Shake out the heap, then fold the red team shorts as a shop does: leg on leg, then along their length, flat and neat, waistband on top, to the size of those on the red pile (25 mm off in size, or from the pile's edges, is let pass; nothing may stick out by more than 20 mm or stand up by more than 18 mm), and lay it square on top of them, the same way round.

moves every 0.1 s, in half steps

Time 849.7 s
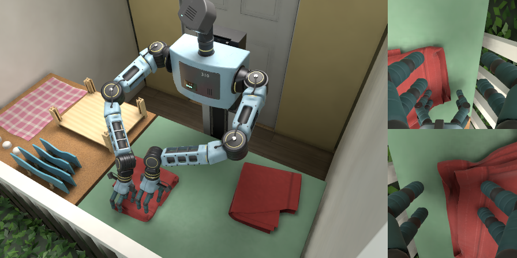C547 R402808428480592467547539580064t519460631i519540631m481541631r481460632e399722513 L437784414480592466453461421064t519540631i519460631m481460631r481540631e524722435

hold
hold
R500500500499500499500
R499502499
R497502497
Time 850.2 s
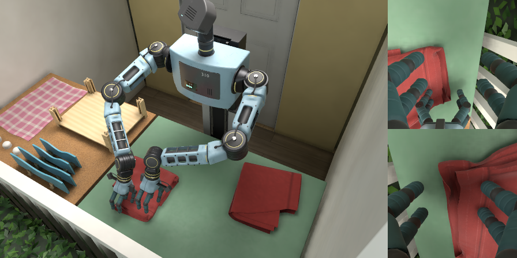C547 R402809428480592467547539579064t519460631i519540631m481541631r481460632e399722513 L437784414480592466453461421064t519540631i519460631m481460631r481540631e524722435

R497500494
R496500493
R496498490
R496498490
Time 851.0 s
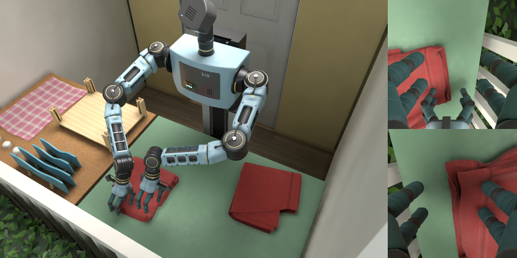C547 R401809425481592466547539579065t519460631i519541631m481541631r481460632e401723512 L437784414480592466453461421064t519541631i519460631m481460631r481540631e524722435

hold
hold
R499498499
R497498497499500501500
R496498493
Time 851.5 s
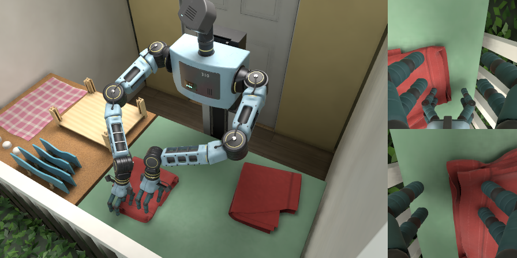C547 R400809425480592466547539579065t519460631i519541631m481541631r481460632e401723511 L437784414480592466453461421064t519540631i519460631m481460631r481540631e524722435

R494498491m500498500
R493498490
R493500490
R496500493
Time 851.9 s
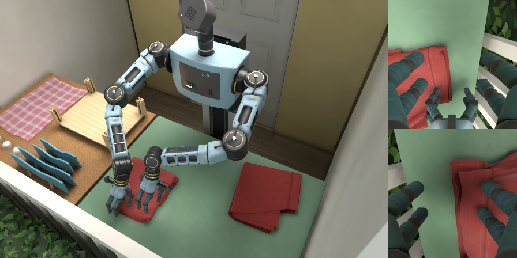C547 R399809423480592466547539579065t519460631i519541631m481540631r481460632e402724510 L437784414480592466453461421064t519541631i519460631m481460631r481540631e524722435

Ri500499501
hold
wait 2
R501490501i500498500 L504500504t500495500i500505500m500505500r500495500
R501482501 L506500509
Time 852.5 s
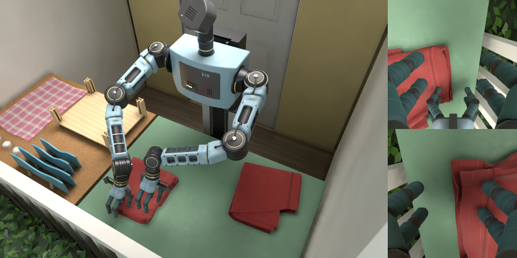C547 R399809423480592466547539579066t519460631i519542632m481540631r481460632e403724510 L437784414480592466453461421062t519539631i519461631m481461631r481539631e524722435

R501470501 L510500516t500495500i500505500m500505500r500495500
R501462501t500505500i500495500m500495500r500504500 L512498521t500495500i500505500m500505500r500495500
R501458504500500500500i500491500 L515498530t500494499i500509499m500509499r500491499
R503460509501500499500t500505500i500496500m500495500r500505500 L516500537501500499500t500498500i500503500m500503500r500497500
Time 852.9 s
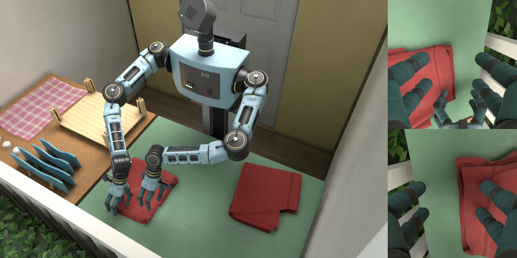C547 R399804423480592466547540579059t519463631i519538632m481537631r481462632e401721511 L438784417480592466453461421048t519532631i519468631m481468631r481532631e525722435

R505468526504500499500t500505500i500496500m500495500r500505500 L518502544503500497500t500494499i500509499m500509499r500491499
R509474544506500497500t500502499i500497499m500497499r500503499 L518506553507500496500t500501500i500498500m500498500r500502500
R512478569507502496500t500508499i500487498m500488498r500512498 L517510558507500496500
R514482589509502494500t500503499i500496499m500496499r500504499 L517512564509500494500t500503501m500496501
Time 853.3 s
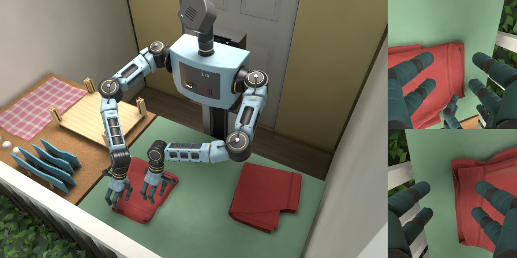C547 R400800428481593468547537580047t519468631i519532631m481531630r481468631e396718515 L441785424481593469453463420045t519531630i519470631m481470630r481530631e527723435

R518484608509500494500t500499500i500501500m500501500r500499500e448474567 L516516568509500494500
R521486619509500494500m500505501r500496501e449474574 L516520571509500494500
R523490628509500494500t500498501e452474580 L516524574507500496500
R526492628509500494500i500501500 L519524574507500496500
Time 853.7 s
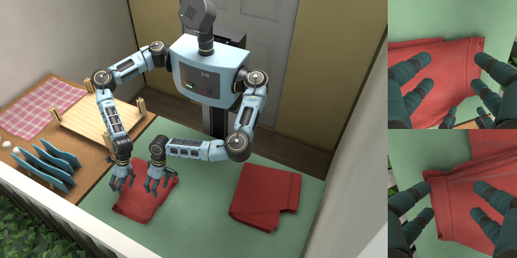C547 R402797445483594472548533581048t519468631i519532631m481531631r481468631e388714526 L443788434484595472452468418048t519532631i519468631m481468631r481532631e526725435

R528496624510500496500 L520526575507500496500
R531498615510500496500 L521528574509500494500
R531504607511500495500 L523532573509500494500
R532512602510500493500 L526536573509500494500
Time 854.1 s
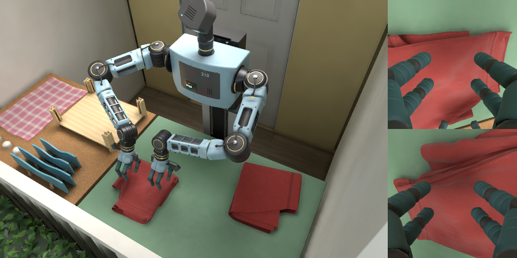C547 R407797463485596476549529582048t519468631i519532631m481532631r481468631e383712538 L446792446486596476451472417048t519532631i519468631m481468631r481532631e526728437

R534520598510500493500 L527542574509500494500
R534526595509500494500 L528544575509500494500
R533530585507500496500e494504537 L529544570507500496500
R528530575507500496500e495506532 L526542564507500496500
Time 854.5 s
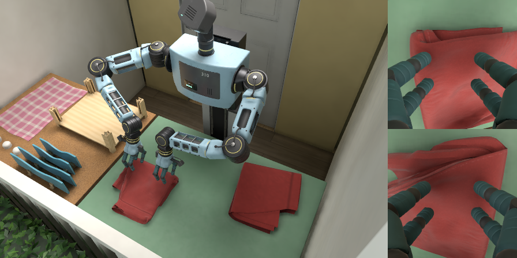C547 R411800478488597480550524583048t519468631i519532631m481532631r481468631e381713547 L449799458489597480450477416048t519532631i519468631m481468631r481532631e525733439

R526526561 L523536550
R520520547506500497500 L518528538
R515512530 L512516524
L508508514501500499500
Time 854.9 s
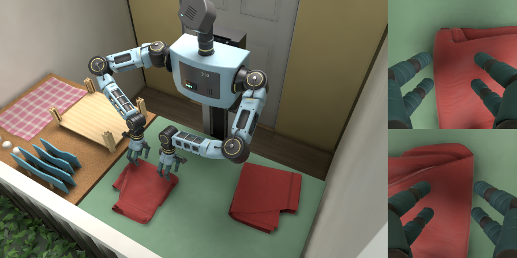C547 R414804486490598482550521584048t519468631i519532631m481532631r481468631e380714550 L452804464490598482450479416048t519532631i519468631m481468631r481532631e525736441

hold
hold
hold
R503512503 L504512501501500501500
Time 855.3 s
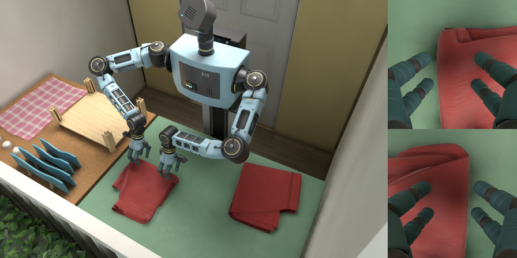C547 R415804487490598483550520584048t519468631i519532631m481532631r481468631e380714551 L453804465490598483450480416048t519532631i519468631m481468631r481532631e525736441

R503524503 L506524503
R503534503 L506534503
R503538503 L503536503
R503534503 L501534501
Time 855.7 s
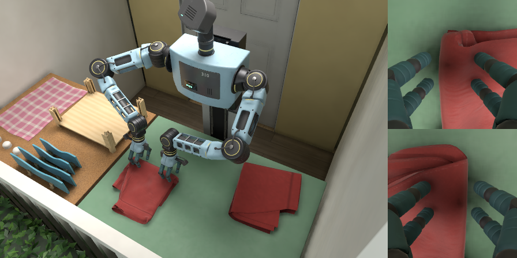C547 R415810487490598483550520584048t519468631i519532631m481532631r481468631e381716549 L453809465490598483450480415048t519532631i519468631m481468631r481532631e525738442

R503528503 L503528500
R501520501 L503520500
Rt500501500r500501500 L503512500499502501500m500501500
R501506499499500501500t500505499i500492499m500492499r500508499 L501508499497500503500t500494499i500508499m500509498r500492499
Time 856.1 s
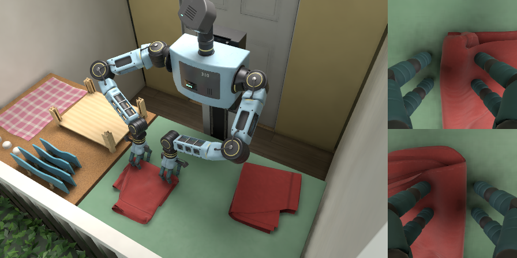C547 R415813487490598483550520584047t519468631i519532631m481532631r481468631e381718548 L453813465490598483450480416048t519532631i519468631m481469631r481532631e525740443

R500502497497500503500t500511498i500484497m500484497r500517497 L500504497497500503500t500488498i500517497m500518496r500483497
R499500496496500504500t500519495i500472492m500472492r500528491 L499502496496500504500t500480494i500529491m500529490r500471491
R499500496493500504500t500522493i500470488m500470488r500531487 L499500496496500504500t500477492i500531487m500531487r500468487
R499500496493500504500t500515496i500481493m500480493r500520493 L499500496493500504500t500484495i500520492m500519492r500479492
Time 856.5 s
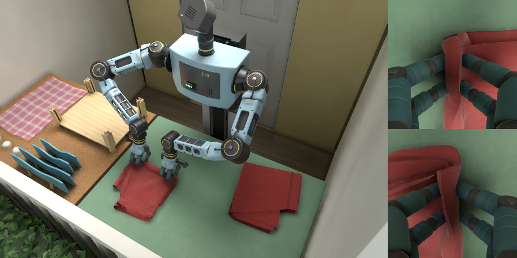C547 R414813487488597480550523584008t519485627i519510626m481513627r481489626e381719548 L452813465488597481450477416008t519515627i519491625m481491625r481512626e525740443

R497500494491500506500t500508499i500491498m500488496r500511497 L500500494493500504500t500493500i500507499m500508499r500490498
R497500494491500506500t500504500i500496500m500493498r500506499 L499502493491500506500t500497501i500502501m500503501r500494499
R497500494491500506500t500497501i500504502m500501501r500496502 L499502493491500506500t500499501i500500501m500501501r500497500
Rt500493503i500510504m500508503r500490504 L499502493493500504500t500499501i500500501m500500501r500499500
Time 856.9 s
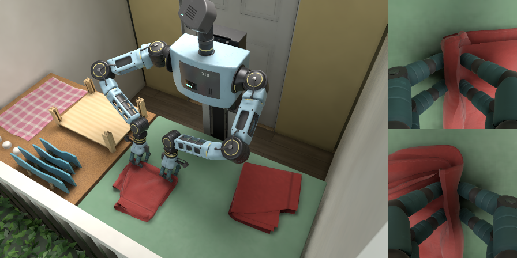C547 R414813486486596476549528582013t519484629i519513628m481515629r481486628e381719549 L452813464485596476451472417011t519515629i519488628m481489628r481513628e525740443

R500500497t500492502i500511503m500508502r500489503 Lt500500501i500499501m500499501r500500501
Ri500510503m500508502r500491503 Lt500501501i500498501m500498501r500501501
Ri500504501m500504501r500496501 Li500499501m500498501r500501501
Li500499501r500502501
Rt500501500 Lt500501501i500499501m500499501
Rt500501500i500502500 Lm500499501r500502501
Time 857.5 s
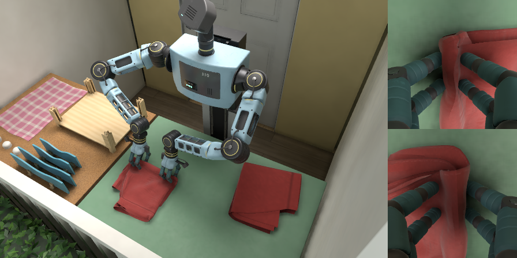C547 R414813485485596475549529582027t519478631i519521631m481522631r481478631e381720549 L452813464485596475451471418017t519517631i519484630m481484630r481516630e525740443

hold
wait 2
R501500499497500503500t500502501i500499501m500498501r500503500 L501502499497500503500
R501500496493498504500t500506499i500491498m500491498r500510497 L501502499494500503500t500498499i500504499m500504499r500497499
R500502494489498508500t500514495i500478492m500478492r500523492 L501502499491500506500t500493497i500511496m500511496r500490496
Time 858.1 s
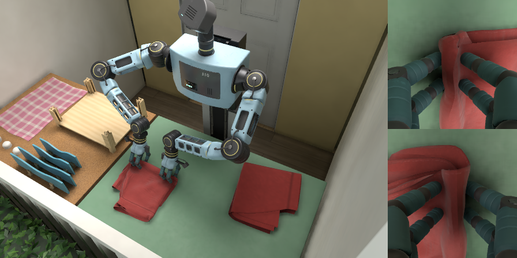C547 R414813485484595473548531582019t519482631i519517630m481517630r481483630e381720550 L452813463484595473451469418015t519516630i519485630m481485630r481515630e525740443

R500502494486500508500t500522490i500467483m500467483r500533483e501506501 L501502499491500506500t500488495i500519492m500519492r500481492
R499500496486500508500t500520490i500471483m500471483r500529483 L501502499490500507500t500481492i500528485m500528485r500473485
R500502497486500508500t500518492i500476486m500474485r500528484 L503502497491500506500t500480491i500529483m500528483r500471483
R499504496i500476486m500474485 L503504497490500504500t500481491m500528483
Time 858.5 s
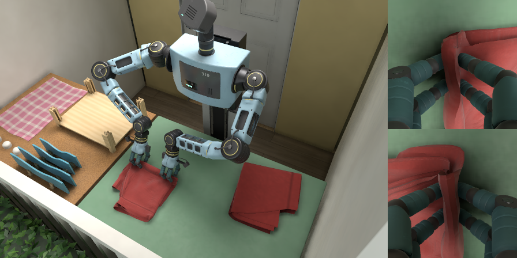C547 R413813484480592466547539579005t518488628i519509627m481510628r481489629e382721550 L451813463481593469453463420004t518511629i519491628m481491629r481511629e525740443

Ri500475485r500529483 L503504497490500504500i500527483r500470482
R499504496t500518491m500473484
hold
hold
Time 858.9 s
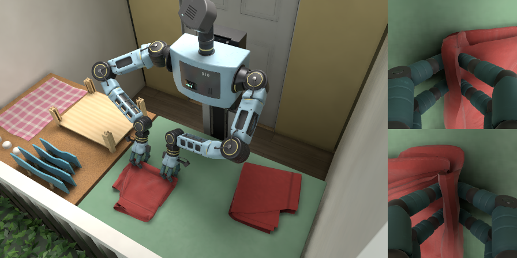C547 R413813484479591465546541579005t518488628i519509627m481510628r481489629e382721551 L451813463479591465453459422004t518511629i519491628m481491629r481511629e525740443

hold
R499504499
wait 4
R499496496 L501498496
R497486494 L500488494
R494472491503502500500 L499476490504498499500e499482490
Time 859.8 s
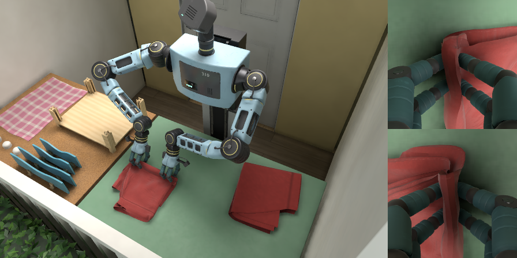C547 R413812483479591465546541579005t518488628i519509627m481510628r481489629e382721551 L451812462479591465453459422003t518511629i519491628m481491629r481511629e525740443

R495460489504502499500 L497462489i500527483m500528482
R495448489506500497500 L495450486504498499500
R495442489506500497500 L495444486506500497500
R495438489 L493440487
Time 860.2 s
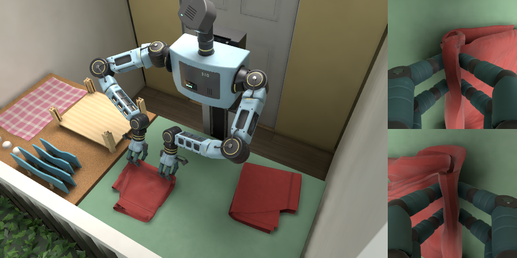C547 R412805482481592467547538580005t518488628i519509627m481510628r481489629e381717552 L450805460481593467453462420003t518511629i519491628m481491629r481511629e525736441

R495438486504500499500 L493440487506500497500
R493440487504502499500e494468503 L493442484
R495444489506500497500e496466499 L495446486506500497500
R496452490e497474500 L497454489
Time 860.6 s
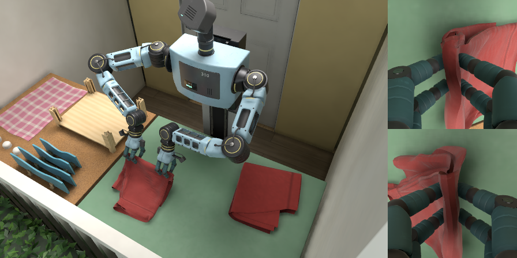C547 R410796480482593470547535581005t518488628i519509627m481510628r481489629e380713552 L449796458482594470453465419003t518511629i519491628m481491629r481511629e525733439

R499462493504500499500 L497462491
R499476496 L500476494501500499500
hold
hold
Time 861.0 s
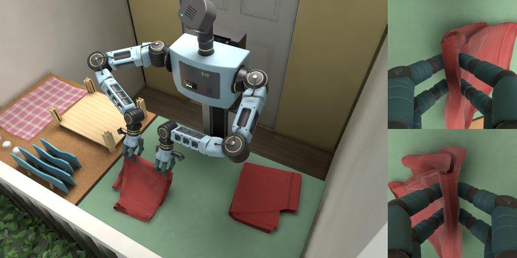C547 R410792479482594471548534581005t518488628i519509627m481510628r481489629e380710553 L448792457482594471452466419003t518511629i519491628m481491629r481511629e525730438

hold
hold
R501488499 L501490499
R499478496 L497478494
R496460490497500500500 L495462489
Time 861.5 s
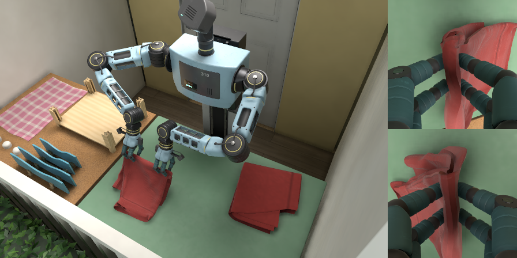C547 R409790478482594471548534581005t518488628i519509627m481510628r481489629e380710553 L448790457483594471452466419003t518511629i519491628m481491629r481511629e525730438

R492446486 L492448483
R490432481496500501500 L490432479
R490422481 L489422477
R492414480496500501500 L489414477
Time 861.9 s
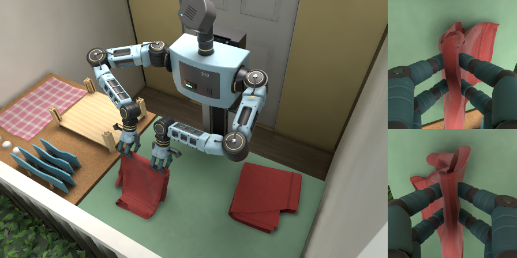C547 R408780475482593469548536580005t518488628i519509627m481510628r481489629e379707554 L446780453483594471452466419003t518511629i519491628m481491629r481511629e525726436

R490412481496500501500e500466506 L489412477e496474493
R492410483 L492410480e492456491
R493408484497500503500 L493410482
R495408486497500503500 L495408483
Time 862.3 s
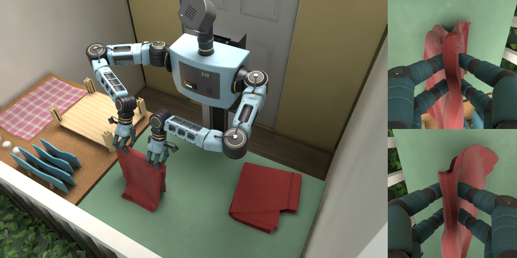C547 R406766472481593468547538580005t518488628i519509627m481510628r481489629e379702555 L444767450483594471452466419003t518511629i519491628m481491629r481511629e524720435

R495408489497500503500 L495408486
R495408489496500501500 L496408487
R496410490 L497408489
R497416491496500501500 L499414490
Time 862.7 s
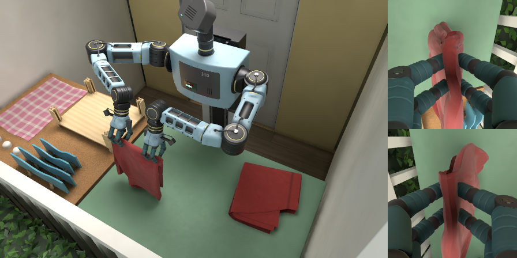C547 R405752470480592466547539579005t518488628i519509627m481510628r481489629e380698556 L443753448482594471452466419003t518511629i519491628m481491629r481511629e522713434

R500424494 L500422492
R500436497 L501436496
R501450499499500501500 L503450497
R501468499 L503468500
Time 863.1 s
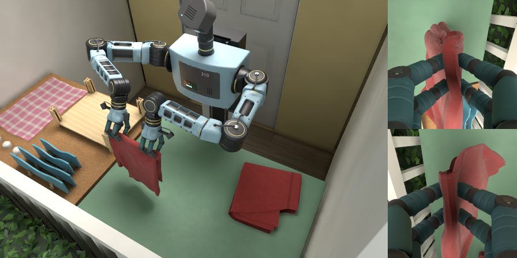C547 R404743470480591465547540579005t518488629i519509627m481510628r481489629e380695557 L442743447483594471452466419003t518511629i519491628m481491629r481511629e521708434

hold
hold
hold
hold
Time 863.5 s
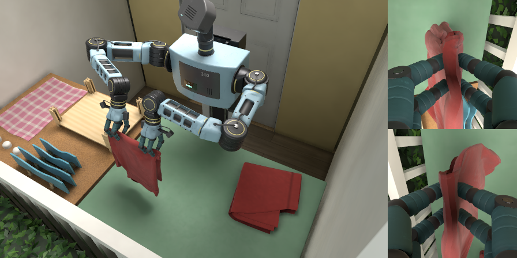C547 R404742469480591465547541579005t518488629i519509627m481510628r481489629e380694556 L442742447483594471452466419003t518511629i519491628m481491629r481511629e521707434

R503498503
hold
hold
hold
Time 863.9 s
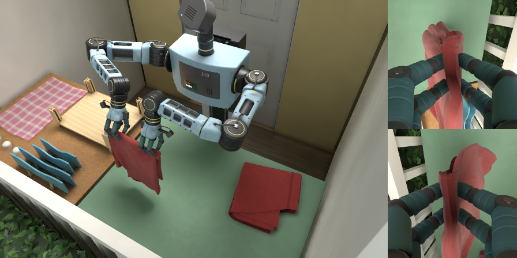C547 R404742469480591465547541579005t518488629i519509627m481510628r481489629e380694556 L442742447483594471452466419003t518511629i519491628m481491629r481511629e521707434

hold
hold
hold
hold
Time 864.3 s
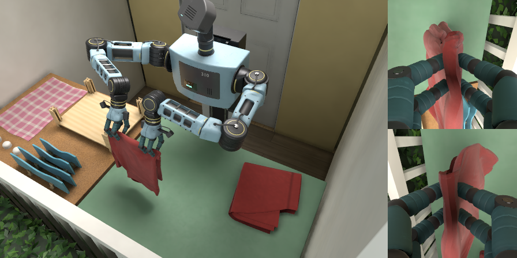C547 R404742469480591465547541579005t518488629i519509627m481510628r481489629e380694556 L442742447483594471452466419003t518511629i519491628m481491629r481511629e521707434

hold
hold
hold
hold
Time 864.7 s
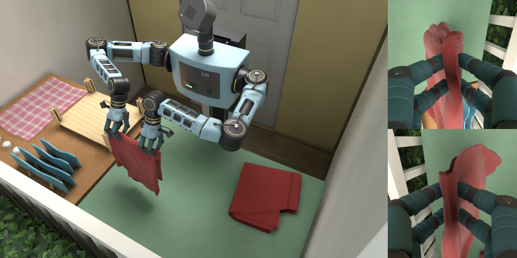C547 R404742469480591465547541579005t518488629i519509627m481510628r481489629e380694556 L442742447483594471452466419003t518511629i519491628m481491629r481511629e521707434

hold
hold
hold
hold
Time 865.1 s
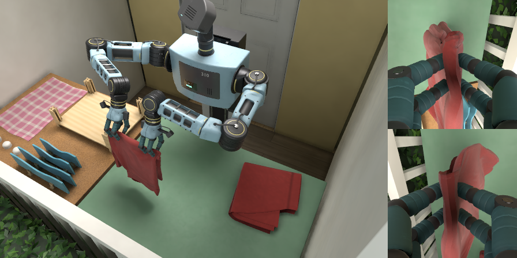C547 R404742469480591465547541579005t518488629i519509627m481510628r481489629e380694556 L442742447483594471452466419003t518511629i519491628m481491629r481511629e521707434

hold
hold
hold
hold
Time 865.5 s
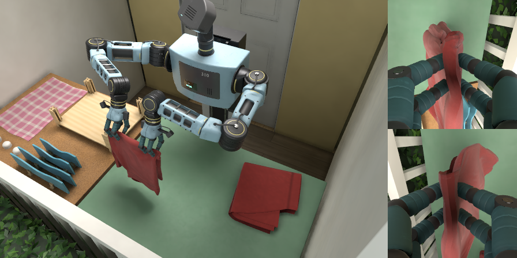C547 R404742469480591465547541579005t518488629i519509627m481510628r481489629e380694556 L442742447483594471452466419003t518511629i519491628m481491629r481511629e521707434

hold
hold
hold
hold
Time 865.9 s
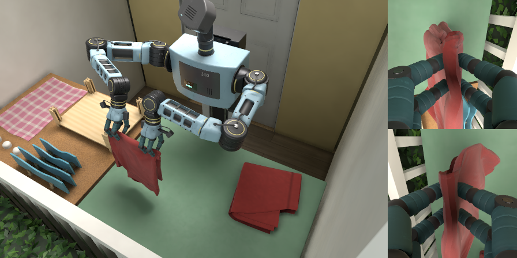C547 R404742469480591465547541579005t518488629i519509627m481510628r481489629e380694556 L442742447483594471452466419003t518511629i519491628m481491629r481511629e521707434

hold
hold
hold
hold
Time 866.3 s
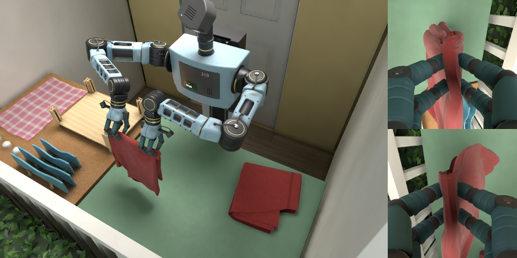C547 R404742469480591465547541579005t518488629i519509627m481510628r481489629e380694556 L442742447483594471452466419003t518511629i519491628m481491629r481511629e521707434

hold
hold
hold
hold
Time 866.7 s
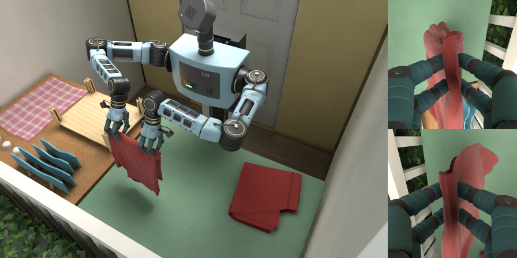C547 R404742469480591465547541579005t518488629i519509627m481510628r481489629e380694556 L442742447483594471452466419003t518511629i519491628m481491629r481511629e521707434

hold
hold
hold
hold
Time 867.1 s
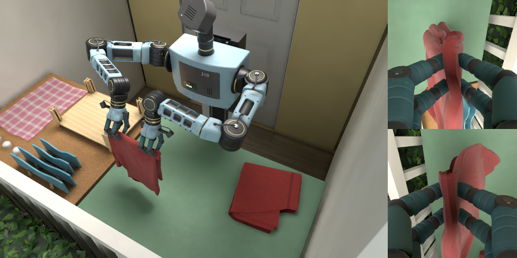C547 R404742469480591465547541579005t518488629i519509627m481510628r481489629e380694556 L442742447483594471452466419003t518511629i519491628m481491629r481511629e521707434

hold
hold
hold
B500500501
B499500507
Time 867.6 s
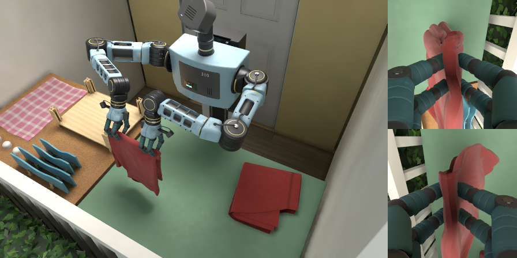C547 R404742469480591465547541579005t518488629i519509627m481510628r481489629e380694556 L442742447483594471452466419003t518511629i519491628m481491629r481511629e521707434

B498501517
B497502529
B496502539
B495502549
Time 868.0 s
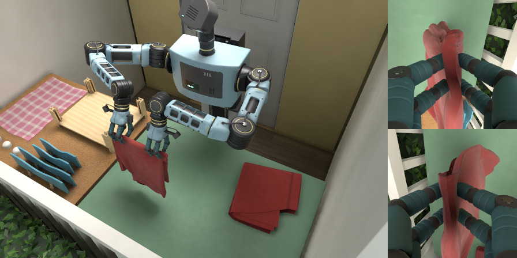C547 R411742463482591463541541582005t519488629i519509627m481510628r481489629e381694547 L451742443485594470458466416003t518511629i519491628m481491629r481511629e530707436

B494503558
B493503565
B492503571
B491503577
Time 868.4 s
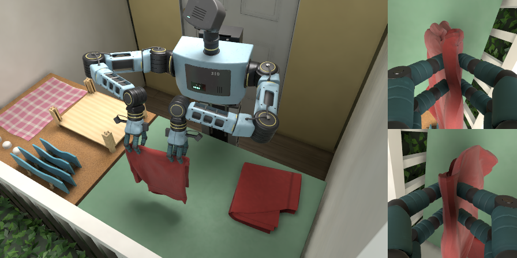C547 R430742448489591461525541588005t519488629i519509627m481510628r481489629e384694526 L472742436491594467474466409003t518511629i519491628m481491629r481511629e552707444

B491504581
B491504582
B491504582
B491503582
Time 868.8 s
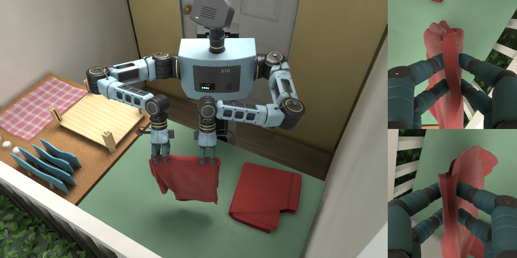C547 R457742435499591459504541591005t519488628i519509627m481510628r481489629e395694500 L502742433498594466496466406003t518511629i519492628m481491629r481511629e577707460

B492503580
B492503575
B493503569
B493503562
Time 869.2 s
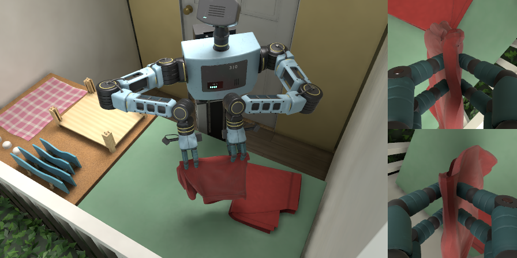C547 R485742429508591460484541590005t519488628i519509627m481510628r481489629e409694479 L528742437506594467517466407003t518511629i519492628m481491629r481511629e596707479

B494503554
B495502545
B496501535
B497501525
